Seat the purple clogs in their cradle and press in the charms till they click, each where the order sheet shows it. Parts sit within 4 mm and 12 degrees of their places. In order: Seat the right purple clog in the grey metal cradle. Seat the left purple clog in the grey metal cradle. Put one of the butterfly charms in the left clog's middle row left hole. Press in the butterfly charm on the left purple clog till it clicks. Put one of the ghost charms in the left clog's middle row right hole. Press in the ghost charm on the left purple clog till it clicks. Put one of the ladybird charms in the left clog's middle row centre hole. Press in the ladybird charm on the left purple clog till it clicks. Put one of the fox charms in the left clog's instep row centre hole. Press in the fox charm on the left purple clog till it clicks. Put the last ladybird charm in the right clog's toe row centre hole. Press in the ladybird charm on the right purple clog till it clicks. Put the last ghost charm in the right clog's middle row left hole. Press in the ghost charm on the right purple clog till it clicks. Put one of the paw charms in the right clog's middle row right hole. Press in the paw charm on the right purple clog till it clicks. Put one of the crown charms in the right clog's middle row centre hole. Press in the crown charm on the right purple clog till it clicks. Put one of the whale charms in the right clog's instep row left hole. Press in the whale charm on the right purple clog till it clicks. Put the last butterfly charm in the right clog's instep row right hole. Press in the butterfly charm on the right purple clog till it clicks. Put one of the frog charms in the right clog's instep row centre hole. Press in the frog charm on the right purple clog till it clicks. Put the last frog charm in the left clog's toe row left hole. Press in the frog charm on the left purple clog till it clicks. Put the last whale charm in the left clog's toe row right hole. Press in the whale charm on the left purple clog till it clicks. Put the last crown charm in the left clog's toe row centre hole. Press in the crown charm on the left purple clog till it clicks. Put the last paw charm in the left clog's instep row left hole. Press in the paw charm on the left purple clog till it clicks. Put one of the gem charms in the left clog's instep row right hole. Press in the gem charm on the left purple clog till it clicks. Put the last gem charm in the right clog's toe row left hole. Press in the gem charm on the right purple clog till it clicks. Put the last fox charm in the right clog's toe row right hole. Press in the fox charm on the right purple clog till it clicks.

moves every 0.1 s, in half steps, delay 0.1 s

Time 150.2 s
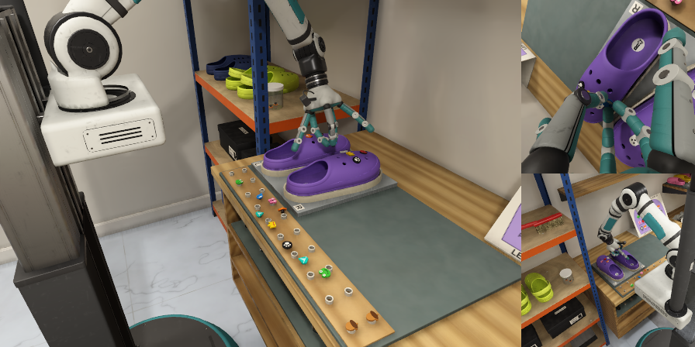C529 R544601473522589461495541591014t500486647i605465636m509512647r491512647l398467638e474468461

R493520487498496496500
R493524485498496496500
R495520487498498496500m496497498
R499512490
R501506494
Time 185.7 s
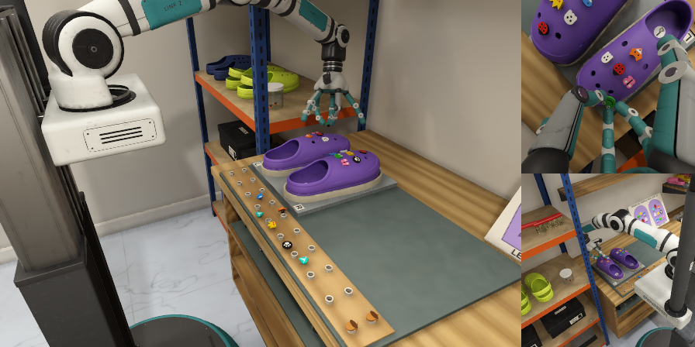C529 R550602514492593464469532590020t500483647i599468639m511515646r490514646l400468639e483501477

R491522489502494502500
R495520489
R497512492500498500500
hold
hold
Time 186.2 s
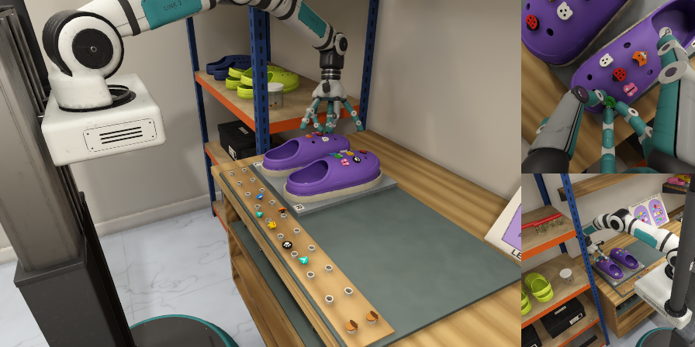C529 R549608512492593465466531589020t500483647i599468639m511515646r490514646l400468639e483501477

R498498496
hold
Rm498498499r501499499
Rt500501500m499499500r500499500
Rt500499500m500501500r499500500
R498498498m501501500
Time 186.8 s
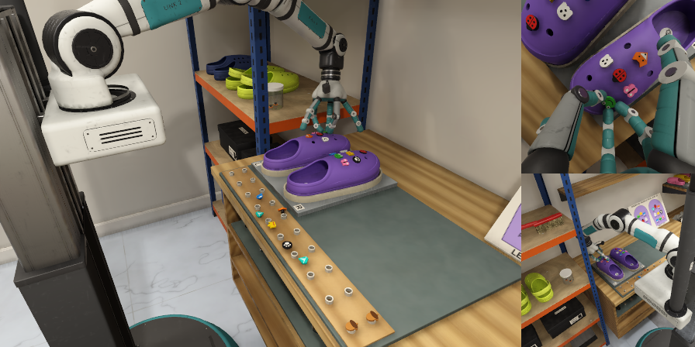C529 R548608511492593465465531589020t500482647i599468639m511515646r489515647l400468639e483500477

Rt500499500r500501500
Rt500499500m501501500r500501500
Rt500497500m502503500r498503500
Rm502502500r498504500
Rt500497500i502499499m501501500l498499498
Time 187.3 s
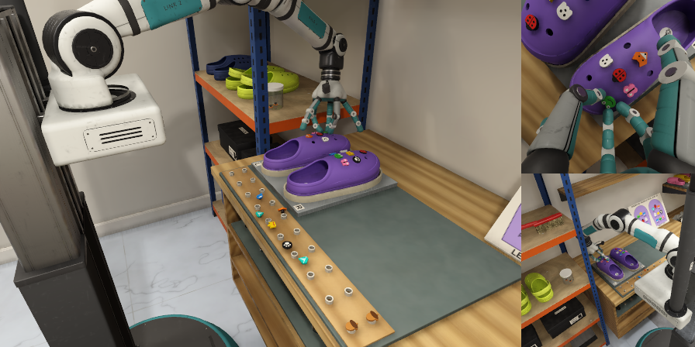C529 R548608511492593465465531589025t500480647i599468639m513518646r488516647l400468639e483501477

Ri507498495r499502500l493498495
Ri508497494l490497493
R500496498i508497494l491497493
Rl494498495
Ri504499497
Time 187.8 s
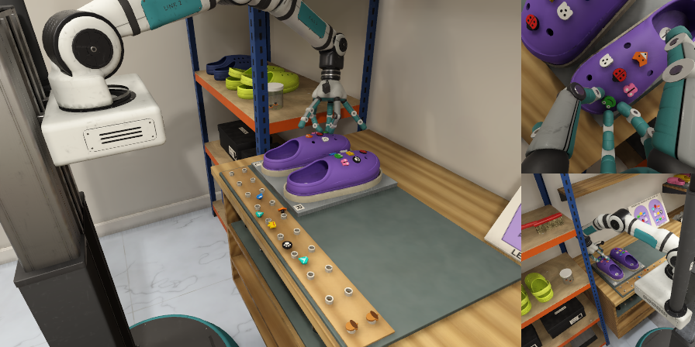C529 R549607512492593465465531589029t500477647i608465633m514518646r487519647l390464632e483501477

Ri504499497l497499497
hold
hold
R498490500l498499498
R498482504
R495486514
